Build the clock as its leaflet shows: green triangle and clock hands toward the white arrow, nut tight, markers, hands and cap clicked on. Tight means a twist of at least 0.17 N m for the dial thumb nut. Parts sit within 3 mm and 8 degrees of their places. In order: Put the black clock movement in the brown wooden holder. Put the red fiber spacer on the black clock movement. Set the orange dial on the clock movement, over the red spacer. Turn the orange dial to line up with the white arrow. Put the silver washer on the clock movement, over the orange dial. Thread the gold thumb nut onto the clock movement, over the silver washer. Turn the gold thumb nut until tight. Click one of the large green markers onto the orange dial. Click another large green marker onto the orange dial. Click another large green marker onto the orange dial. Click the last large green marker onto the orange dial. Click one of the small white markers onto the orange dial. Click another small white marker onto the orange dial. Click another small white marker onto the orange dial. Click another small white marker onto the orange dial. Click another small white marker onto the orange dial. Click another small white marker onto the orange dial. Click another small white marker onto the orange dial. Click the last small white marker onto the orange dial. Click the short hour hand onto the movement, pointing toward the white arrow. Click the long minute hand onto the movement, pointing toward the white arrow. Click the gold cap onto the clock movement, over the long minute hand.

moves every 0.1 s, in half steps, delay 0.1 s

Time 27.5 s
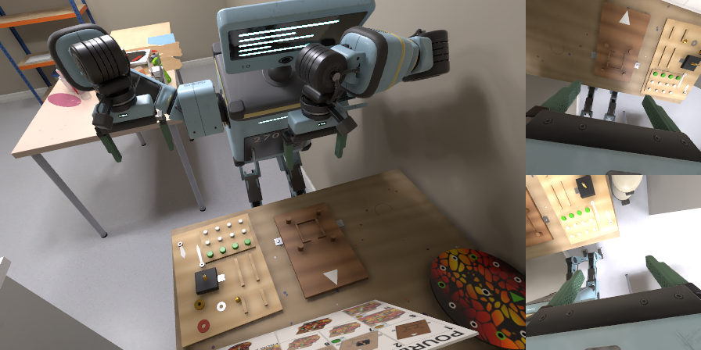C544 R423593374499600500404499473110e375558431 L522603369499600500404499473110e587563408

hold
R500494500e492508490 L500494500e501508492
R500482502e483514474 L500480502e501518482
R500466502498500500500e479506470 L498464502498500500500e498514477
R500452502e484488475 L498450500e494504480
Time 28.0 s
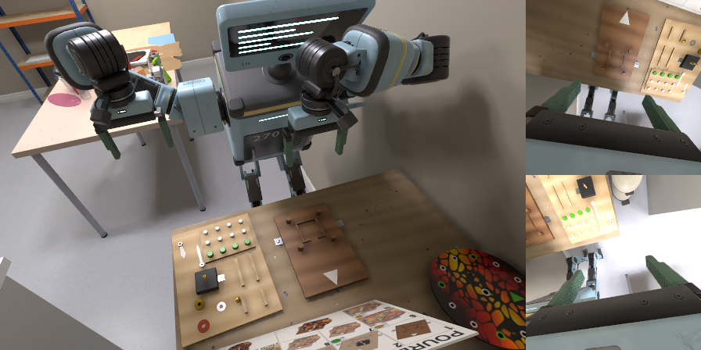C544 R423590375499600499404499473110e374559429 L522599369499600500404499473110e587565406

R500446502e492474480 L500444502498500500500e488492486
R500450502e496468487 L500450502e489486492
R500458500e497466493 L500458500e491482494
R500460500e496464497 L500460500e491482496
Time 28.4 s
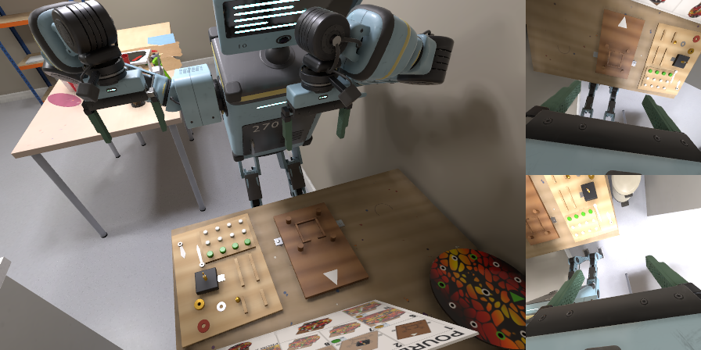C544 R423579375500600498404499473110e371555425 L522588369500600499404499473110e585563403

R500462500e496462497 L500462500e491484496
R500466498e496460497 L500466498e489488496
R501478496e494464497 L501480496502500500500e492490499
R501494496502500500500e497482493 L501498496e496498499
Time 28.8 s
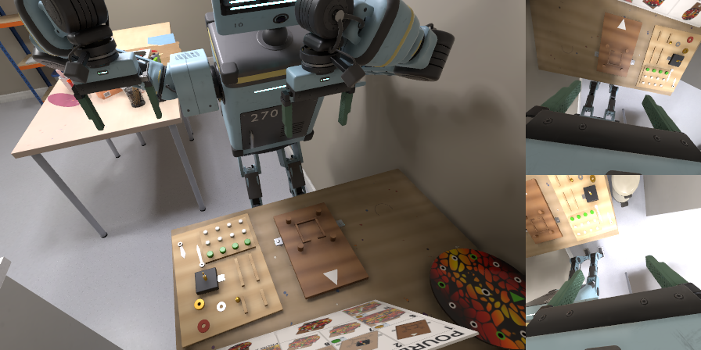C544 R423571375499600499404499473110e371546424 L522580369500600499404499473110e583560402

R501504496
hold
hold
hold
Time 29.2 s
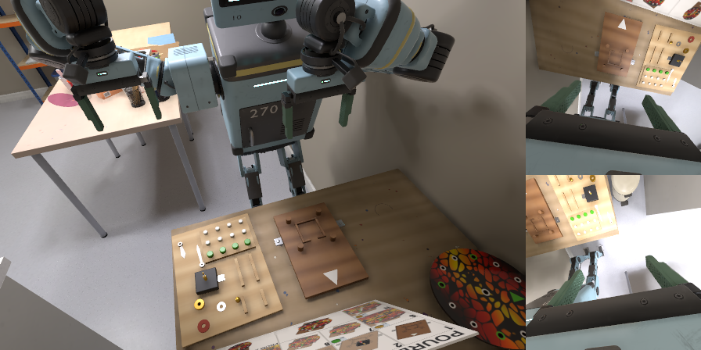C544 R423571374499600500404499473110e370544423 L522581369499600500404500473110e583560402

hold
B498496502
B494490504
B489483507
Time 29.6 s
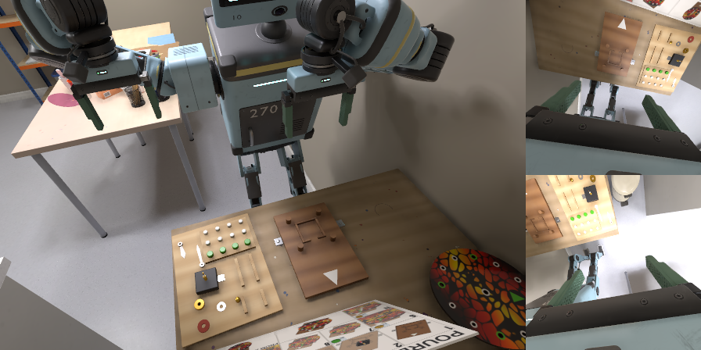C544 R423571374499600500404499473110e370544423 L522581369499600500404499472110e582560402

L493498503500500500500 B484476510
B481471513
B480468514
B479467515
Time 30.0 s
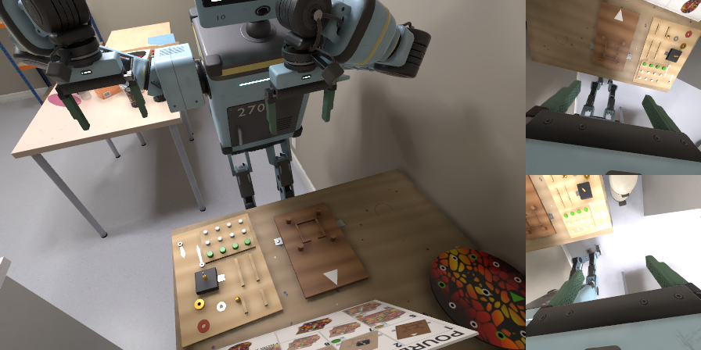C544 R414571376499600499405499470110e361544423 L513580374499600500405499469110e574560408

B479467515
B480468514
B482471512
B485476510
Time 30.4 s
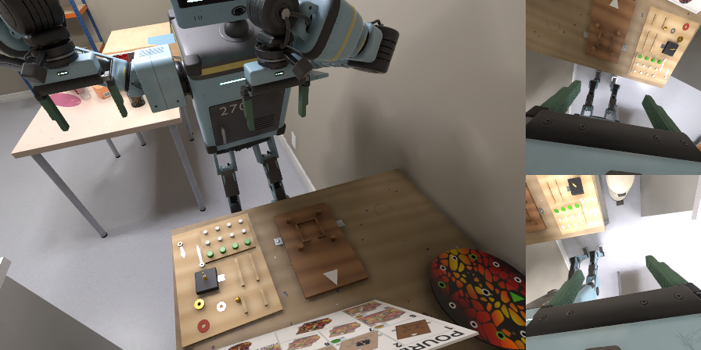C544 R402571377499600499406499466110e347544422 L501580379499600500406499465110e560560416

B489482508
B493489505
hold
hold
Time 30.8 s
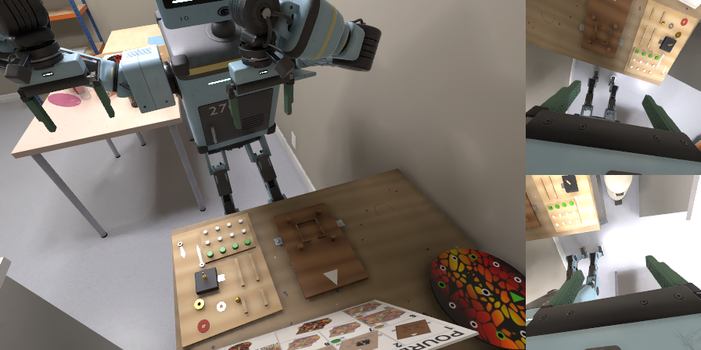C544 R396571377500600499407499464110e339544421 L494580382499600500407499463110e552560421

hold
hold
hold
hold
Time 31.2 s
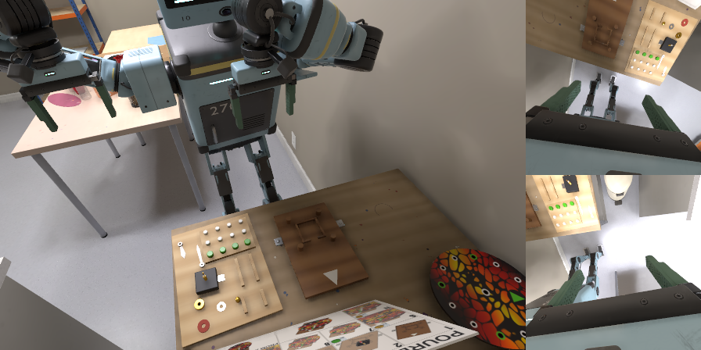C544 R397571377499600499407499464110e339544421 L495580382499600500407499463110e552560421

hold
hold
hold
L501502498498502499500
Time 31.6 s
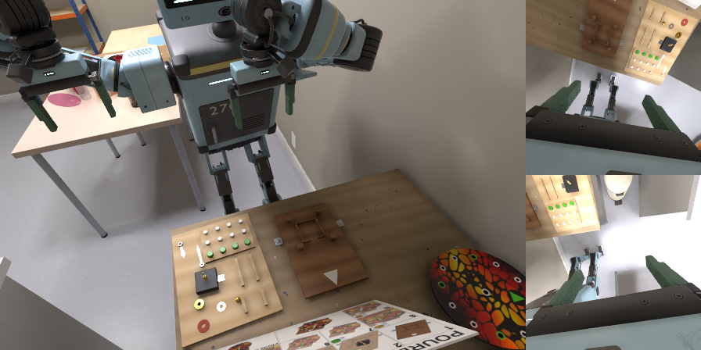C544 R396571377499600499407499464110e339544421 L495580382499600500407499463110e552560421

L504504493496504499500
L508506488492508500500
L512510481486512498500
L516514475480516496500
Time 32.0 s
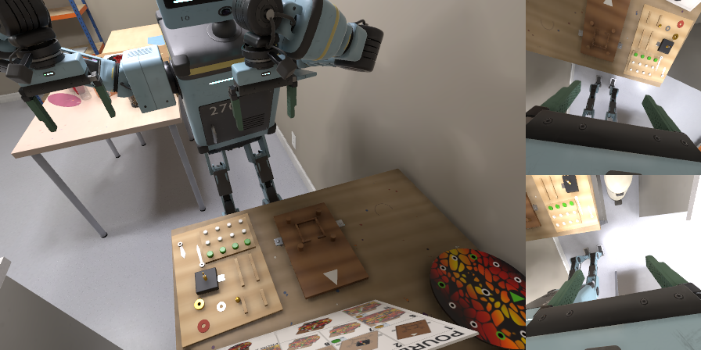C544 R396571377499600499407499464110e339544421 L496581380500600496405498468110e553560421

L520516468475520495500
L523514463471526491500
L525514459468530488500
L527512458465534485500
